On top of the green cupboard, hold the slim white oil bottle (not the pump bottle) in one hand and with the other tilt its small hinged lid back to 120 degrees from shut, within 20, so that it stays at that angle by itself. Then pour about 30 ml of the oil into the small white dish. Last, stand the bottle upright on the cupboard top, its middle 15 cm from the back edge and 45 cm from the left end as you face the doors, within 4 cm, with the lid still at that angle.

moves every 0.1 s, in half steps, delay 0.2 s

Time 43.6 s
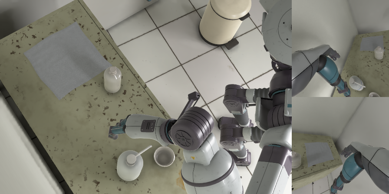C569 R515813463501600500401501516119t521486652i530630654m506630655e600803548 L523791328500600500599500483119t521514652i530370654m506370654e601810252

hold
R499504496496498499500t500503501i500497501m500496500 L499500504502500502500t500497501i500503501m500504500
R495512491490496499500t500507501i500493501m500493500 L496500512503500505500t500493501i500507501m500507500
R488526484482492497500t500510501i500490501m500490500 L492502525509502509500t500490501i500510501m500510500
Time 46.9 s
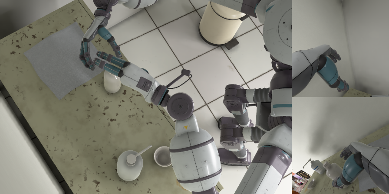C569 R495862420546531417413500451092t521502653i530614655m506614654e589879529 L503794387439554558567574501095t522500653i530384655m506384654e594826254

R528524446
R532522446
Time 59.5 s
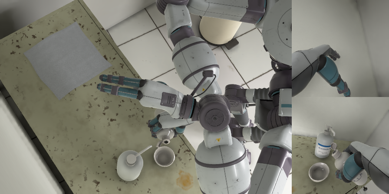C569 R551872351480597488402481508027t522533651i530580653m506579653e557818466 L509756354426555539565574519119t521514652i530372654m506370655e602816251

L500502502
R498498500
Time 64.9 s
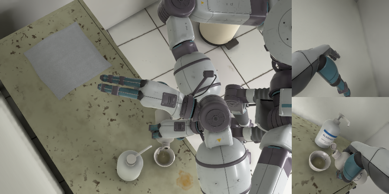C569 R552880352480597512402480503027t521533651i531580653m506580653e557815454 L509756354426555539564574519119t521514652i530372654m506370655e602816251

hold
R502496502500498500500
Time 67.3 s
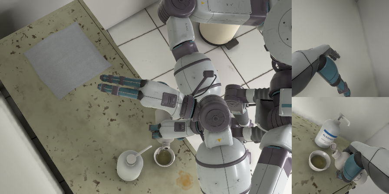C569 R552880352480597513402479503027t521533651i531580653m506580653e557814453 L509756354426555539564574519119t521514652i530372654m506370655e602816251

hold
R500496502
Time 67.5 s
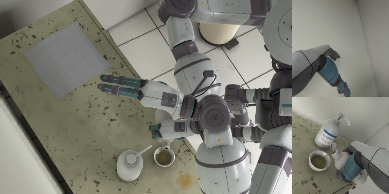C569 R552880352480597513402479503027t521533651i531580653m506580653e557814454 L509756354426555539564574519119t521514652i530372654m506370655e602816251

hold
hold
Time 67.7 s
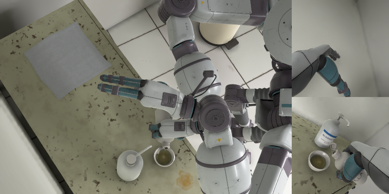C569 R552879352480597513402479503027t521533651i531580653m506580653e557814454 L509756354426555539564574519119t521514652i530372654m506370655e602816251

hold
hold
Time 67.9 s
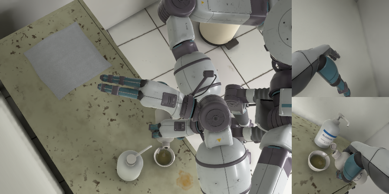C569 R552879352480597513402479503027t521533651i531580653m506580653e557814454 L509756354426555539564574519119t521514652i530372654m506370655e602816251

R500498500498500500500
R500494498486498498500
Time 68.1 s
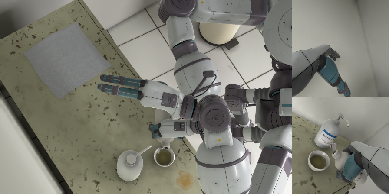C569 R552879352480597513402479503027t521533651i531580653m506580653e557814454 L509756354426555539564574519119t521514652i530372654m506370655e602816251

R501490494474498498500e496518538
R501484494468500499500e495524546
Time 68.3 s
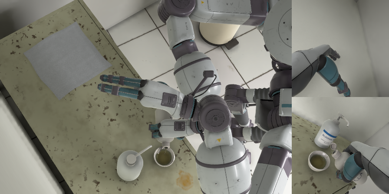C569 R552879352480598509402480503027t521533651i531580653m506580653e557815456 L509756353426555539564574519119t521514652i530372654m506370655e602816251

R501482494470500500500e498520540
R499486496482500499500e498516528
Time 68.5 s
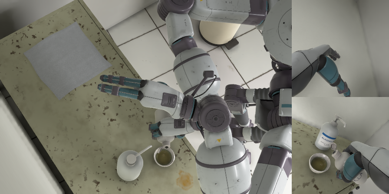C569 R552878350480598497402481505027t521533651i531580653m506580653e556818461 L509756354426555539564574519119t521514652i530372654m506370655e602816251

R500492498e501502506
hold
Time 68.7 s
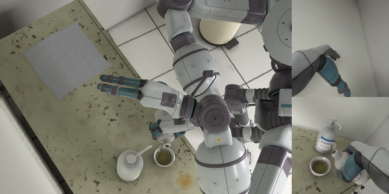C569 R552876350480597489402481507027t521533651i531580653m506580653e556819464 L509756354426555539564574519119t521514652i530372654m506370655e602816251

hold
hold
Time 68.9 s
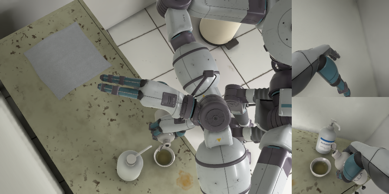C569 R552876349480597489402481507027t521533651i531580653m506580653e556819464 L509756354426555539564574519119t521514652i530372654m506370655e602816251

hold
hold
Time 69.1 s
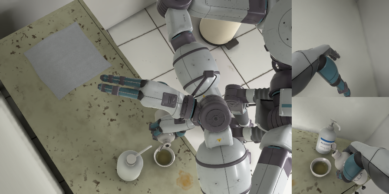C569 R552876350481597489402481507027t521533651i531580653m506580653e556819464 L509756354426555539564574519119t521514652i530372654m506370655e602816251

hold
hold
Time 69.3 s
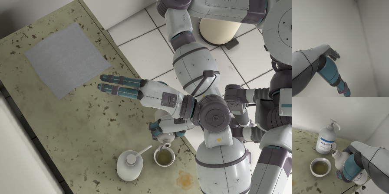C569 R552876350481597489402481507027t521533651i531580653m506580653e556819464 L509756354426555539564574519119t521514652i530372654m506370655e602816251

hold
hold
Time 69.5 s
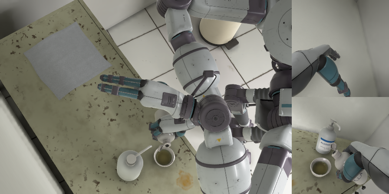C569 R552876350481597489402481507027t521533651i531580653m506580653e556819464 L509756354426555539564574519119t521514652i530372654m506370655e602816251

hold
hold
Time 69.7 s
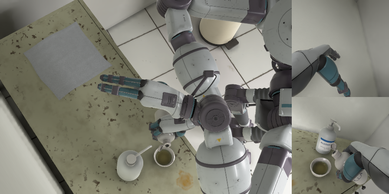C569 R552876350481597489402481507027t521533651i531580653m506580653e556819464 L509756354426555539564574519119t521514652i530372654m506370655e602816251

hold
hold
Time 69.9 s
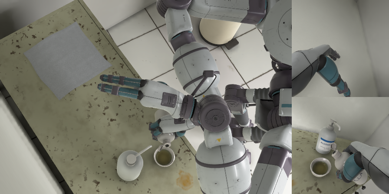C569 R552876350481597489402481507027t521533651i531580653m506580653e556819464 L509756354426555539564574519119t521514652i530372654m506370655e602816251

R500492498494500501500
R501486496486500500500
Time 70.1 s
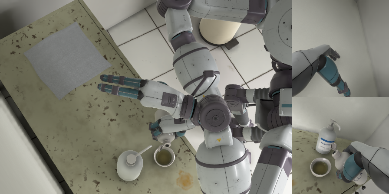C569 R552876350481597489402481507027t521533651i531580653m506580653e556819464 L509756354426555539564574519119t521514652i530372654m506370655e602816251

R501474492476500500500
R499466490468500499500
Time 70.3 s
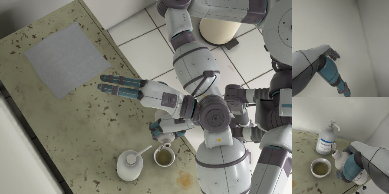C569 R552875349481597484402482508027t521533651i531580653m506580653e556821466 L509756354426555539564574519119t521514652i530372654m506370655e602816251

R502464488464500499500e500532544
R498464490462500500500e501536545
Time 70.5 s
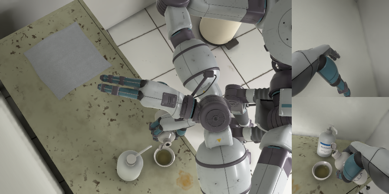C569 R552871347481594473402483510027t520533651i531580653m506580653e556824469 L509756354426555539564574519119t521514652i530372654m506370655e602816251

R496466489462498500500e503540547
R491468495462496498500e506546555
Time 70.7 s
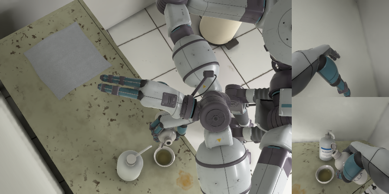C569 R552868345481590460402484512027t520533651i531580653m506580653e556828474 L509756354426555539564574519119t521514652i530372654m506370655e602816251

R483472506462492496500e512554570
R474478514462488494500e520562586
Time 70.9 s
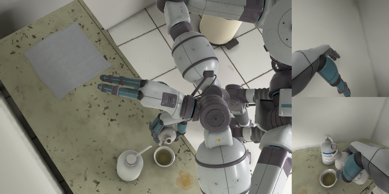C569 R551864344482583448402487513027t520533651i531580653m506580653e557832479 L509756354426555539564574519119t521514652i530372654m506370655e602816251

R460486526465482493500e530566599
R449492533469478493500e538564611
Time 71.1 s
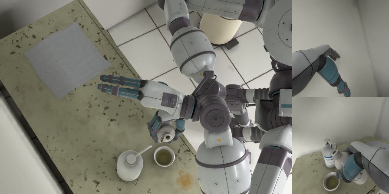C569 R549861344485576437401490511027t520533651i531580653m506580653e559838487 L509756354426555539564574519119t521514652i530372654m506370655e602816251

R432498534471476492500e541560603
R419498526471474492500e540550585
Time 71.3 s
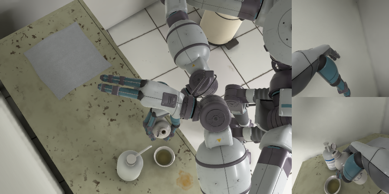C569 R544860347493568427400494504027t520533651i531580653m506580653e562845498 L509756354426555539564574519119t521514652i530372654m506370655e602816251

R401500514471474492500e530536557
R389498502473476492500e516516529
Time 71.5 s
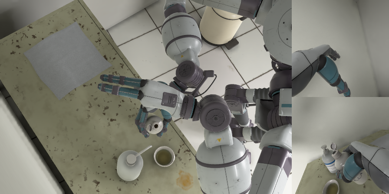C569 R538860349499563422400496498027t520533651i531580653m506580653e565848503 L509756354426555539564574519119t521514652i530372654m506370655e602816251

R382500493477478493500e500496502
R385498483479482495500e488476482 L500500498
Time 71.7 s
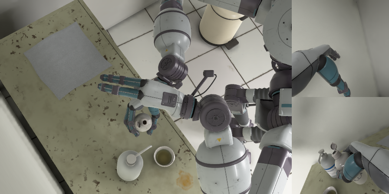C569 R525859349511553416401499487027t520533651i531580653m506580653e568852510 L509756354426555539564574519119t521514652i530372654m506370655e602816251

R396496481481486495500e482462471
R408496480484488496500e481476463
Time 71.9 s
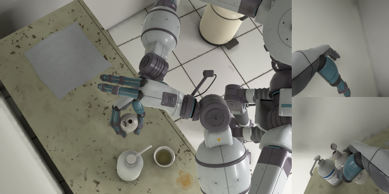C569 R514859347518546413402500479027t520533651i531580653m506580653e567849508 L509756354426555539564574519119t521514652i530372654m506370655e602816251

R414498481486490498500e483524451
R414500481488490498500e487566437
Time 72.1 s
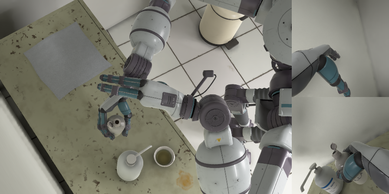C569 R504859345524540411403501475026t520533651i531580653m506580653e565846505 L509756354426555539564574519119t521514652i530372654m506370655e602816251

R414508479488490496500e491586424
R422518480488492496500e496586420
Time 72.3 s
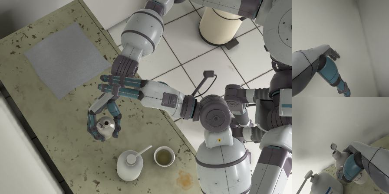C569 R496859343528536411404500471026t520533651i531580653m506580653e564853498 L509756354426555538564574519119t521514652i530372654m506370655e602816251

R436532482488494498500e499578423
R461540488492496499500e505558450
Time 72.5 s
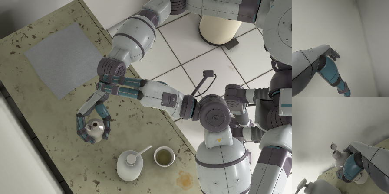C569 R487860341532531411406501467026t520533651i531580653m506580653e563862490 L509756354426555539565574519119t521514652i530372654m506370655e602816251

R484544496e507536477
R500536500e507522497
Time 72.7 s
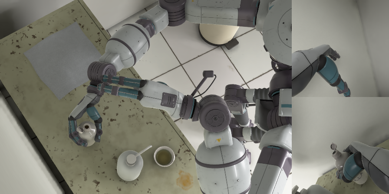C569 R482864340534528410407500465026t519533651i531580653m506580653e564869483 L509756353426555539564574519119t521514652i530372654m506370655e602816251

R502522500e504512501 L502498502
R502514498e502506500
